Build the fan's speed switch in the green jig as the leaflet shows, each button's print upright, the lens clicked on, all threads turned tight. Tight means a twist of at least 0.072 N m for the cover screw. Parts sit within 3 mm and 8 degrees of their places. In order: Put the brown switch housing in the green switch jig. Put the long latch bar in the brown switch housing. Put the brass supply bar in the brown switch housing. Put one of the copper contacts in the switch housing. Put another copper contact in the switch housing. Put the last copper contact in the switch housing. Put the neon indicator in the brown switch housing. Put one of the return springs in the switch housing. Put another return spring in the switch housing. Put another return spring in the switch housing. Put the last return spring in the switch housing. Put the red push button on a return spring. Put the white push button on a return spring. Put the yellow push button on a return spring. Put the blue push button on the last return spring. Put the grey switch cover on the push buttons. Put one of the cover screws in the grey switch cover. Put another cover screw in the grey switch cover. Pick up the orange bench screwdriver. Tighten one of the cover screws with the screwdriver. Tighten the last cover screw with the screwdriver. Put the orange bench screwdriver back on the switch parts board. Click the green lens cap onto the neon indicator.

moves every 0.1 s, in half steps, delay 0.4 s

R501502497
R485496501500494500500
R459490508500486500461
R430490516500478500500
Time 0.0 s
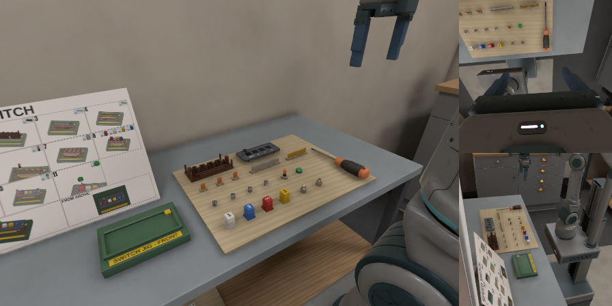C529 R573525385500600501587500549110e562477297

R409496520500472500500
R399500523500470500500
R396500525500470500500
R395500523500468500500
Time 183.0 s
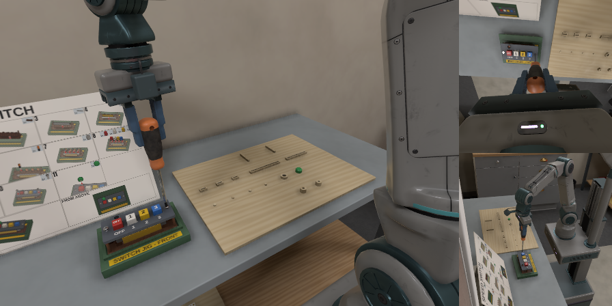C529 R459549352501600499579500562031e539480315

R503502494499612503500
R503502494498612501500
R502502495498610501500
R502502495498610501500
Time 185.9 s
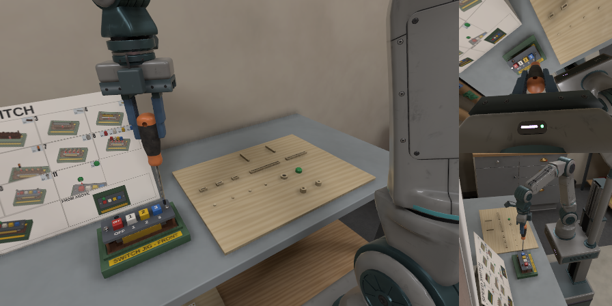C529 R460547352500600497599501515031e540480314

R501502493501388502500
R503500496500388500500
R503500494500390500500
R503500494500390500500
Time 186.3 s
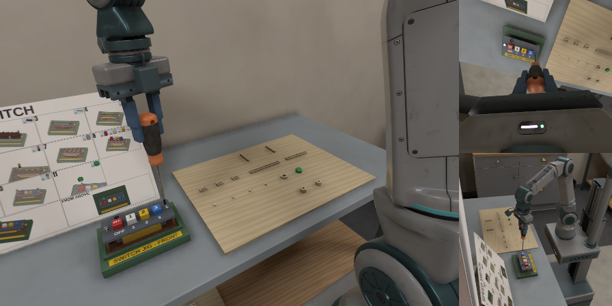C529 R459547352501600498556501583031e540480316

R503500494500390500500
R504502495500390500500
R505502497499390503500e512506528
R507500496499388503500
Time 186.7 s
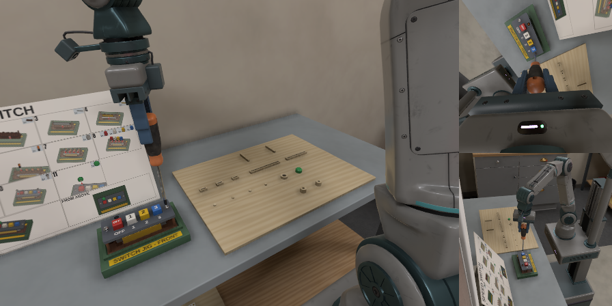C529 R459547351502600500477500597031e541480318

R506500499500388500500
R505500497500390500500
R506500499500390500500
R507500501501390502500e520520560
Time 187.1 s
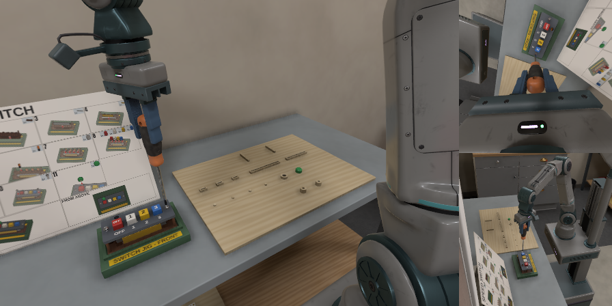C529 R460547350501600501418500558031e544480320

R505502502501390502500
R505502502498390501500
R503500501500392500500
R501500502500398500500e504552595
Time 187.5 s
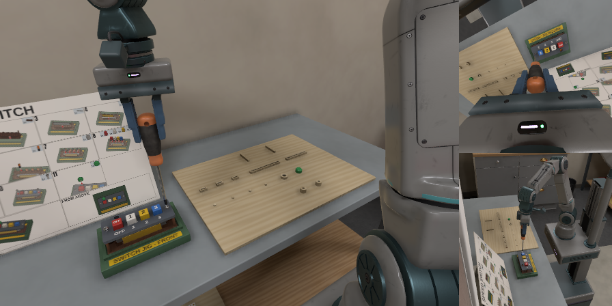C529 R461547350499600501405499468031e547482325

R502502499500434500500e500546579
R502502499500476500500
R502500495500496500500
hold
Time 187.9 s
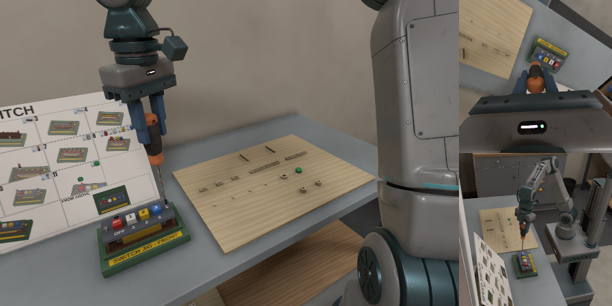C529 R461547351497600501458499409031e551488340

hold
R504506498e497510513
R504510495e498516521
R504514498e498520526
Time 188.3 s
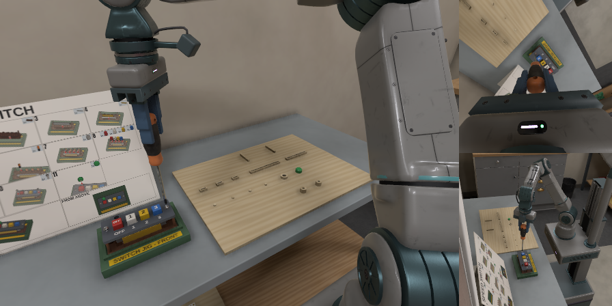C529 R461547351497600500487500401031e552493349

R502516499498504501500e496520527
R501512497498542501500e496514518
R502508495500584500500e495490487
R499510494499606498500
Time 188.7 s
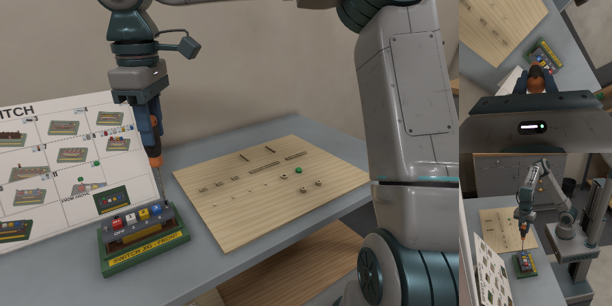C529 R461548351497600500487499401031e552494351

R499510494499610498500
R499510494499612498500e482456422
R499510494499612498500
R499510494499612498500
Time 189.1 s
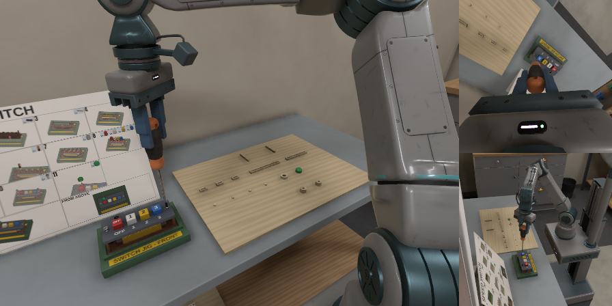C529 R462549351497600500458498409031e552495351

R498510496499612498500
R499510498497612499500
R499510498497612499500
R499510498497612499500
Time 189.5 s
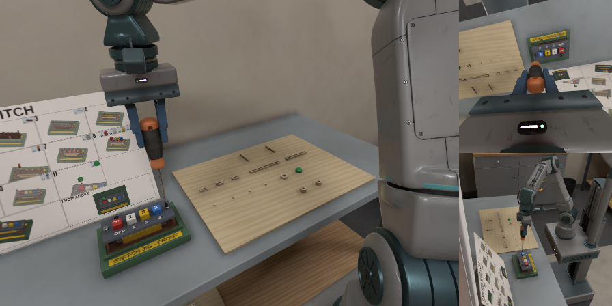C529 R461549351498600502405498469031e550485335

R499508498499612498500
R499508498497612499500
R500508500497612499500
R502508499497612499500e488504511
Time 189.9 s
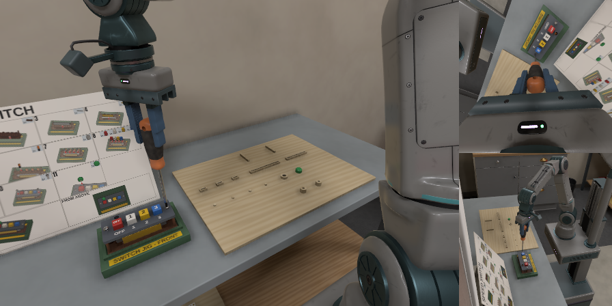C529 R460549351499600502413499549031e545481323

R502508499497612499500
R503508501497612499500
R502508499497612499500
R504508498497612499500
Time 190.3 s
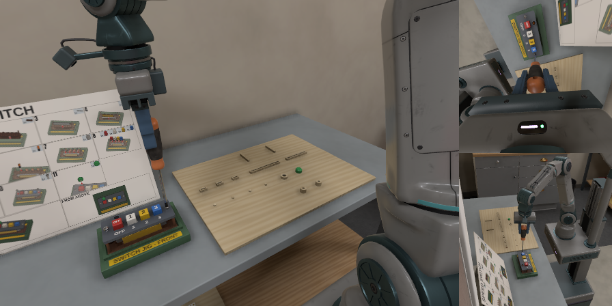C529 R459549351501600501477499597031e542481319

R504508498498612501500
R504508498498612501500
R504508498498612501500
R504508498498612501500
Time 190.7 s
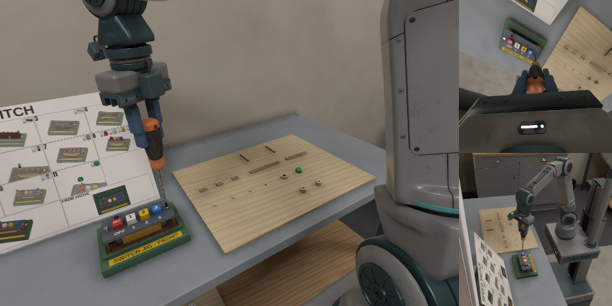C529 R459549352501600499556500583031e540480317

R505508497498612501500
R504508495498612501500
R504508495498612501500
R504508495498612501500
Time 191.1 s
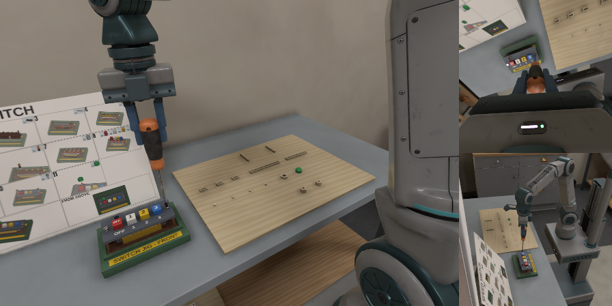C529 R460549352500600498599500514031e540480314

R502508495497612499500
R502508495499612498500
R501508493500608500500
R502508495500572500500
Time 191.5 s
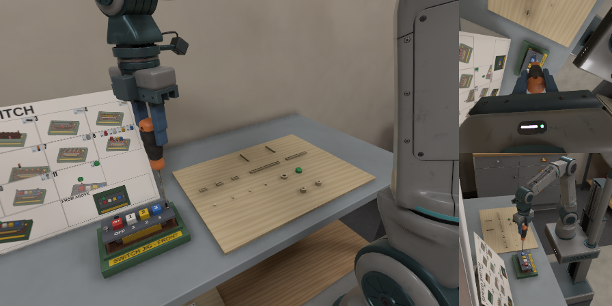C529 R461550352498600498584500445031e540479311

hold
R502508499
hold
hold
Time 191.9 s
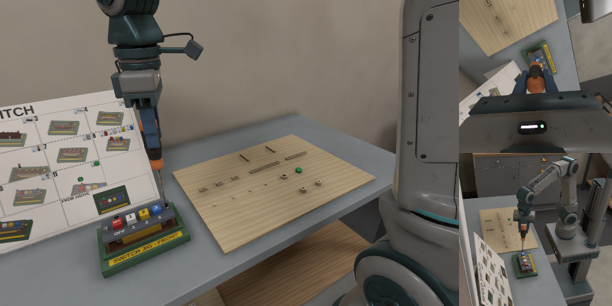C529 R461550352497600499507500400031e541479309

R502504499500494500500
R502500499500488500500
R502494499500490500500
R502486499500490500500
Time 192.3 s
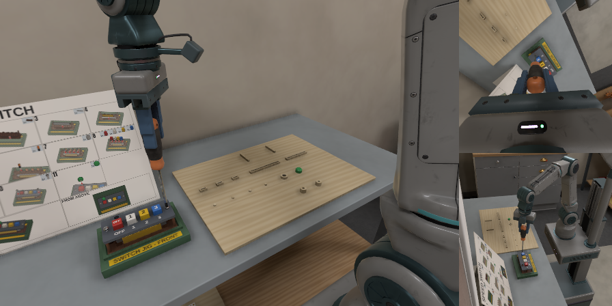C529 R461550351497600500496499400031e541479309

R500486500500458500500
R498494501500416500500
R499502503501394502500e496506527
R501502502499390503500
